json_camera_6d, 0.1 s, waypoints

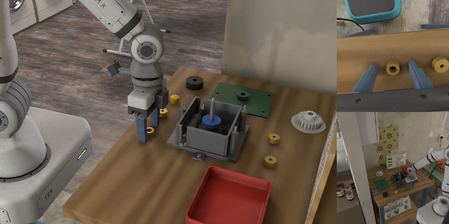R -47 41 892, -1 83 56, 38 -52 76, 58. Base. Camera 1412, 0 -83 -56
{"arm": {"position": [-0.047, 0.041, 0.892], "rotation": [-0.924, -0.222, 0.311, 0.382, -0.519, 0.764], "gripper": 0.058}, "base": [0.000, 0.000, 0.000]}

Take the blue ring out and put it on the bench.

{"arm": {"position": [-0.047, 0.041, 0.892], "rotation": [-0.926, -0.220, 0.308, 0.379, -0.521, 0.765], "gripper": 0.060}, "base": [0.000, 0.000, 0.000]}
